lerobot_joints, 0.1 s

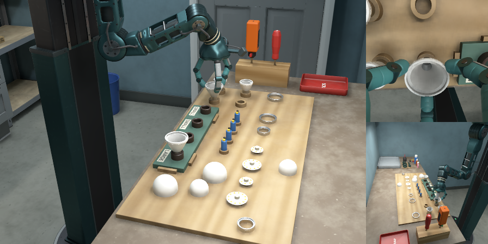R joints -29 -5 120 26 -84 141, 327 190 78, 0 0 -100, -31 -95 0, 54, tips 0 -35 152, 30 18 152, -31 18 152. Torso joints 780. Base. Camera 972 -962 642, -49 73 -47, 84 55 -3
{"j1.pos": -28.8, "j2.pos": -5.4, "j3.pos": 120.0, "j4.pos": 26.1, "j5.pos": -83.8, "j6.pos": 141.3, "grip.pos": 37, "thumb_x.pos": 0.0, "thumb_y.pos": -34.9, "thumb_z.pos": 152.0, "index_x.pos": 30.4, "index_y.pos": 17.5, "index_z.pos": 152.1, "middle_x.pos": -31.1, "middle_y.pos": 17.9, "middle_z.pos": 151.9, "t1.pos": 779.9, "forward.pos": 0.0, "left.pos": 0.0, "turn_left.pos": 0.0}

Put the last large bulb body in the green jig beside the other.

{"j1.pos": -28.6, "j2.pos": -4.4, "j3.pos": 123.3, "j4.pos": 25.9, "j5.pos": -87.6, "j6.pos": 143.2, "grip.pos": 27, "thumb_x.pos": 0.0, "thumb_y.pos": -26.5, "thumb_z.pos": 149.6, "index_x.pos": 18.4, "index_y.pos": 11.1, "index_z.pos": 148.6, "middle_x.pos": -19.6, "middle_y.pos": 11.4, "middle_z.pos": 148.4, "t1.pos": 779.9, "forward.pos": 0.0, "left.pos": 0.0, "turn_left.pos": 0.0}
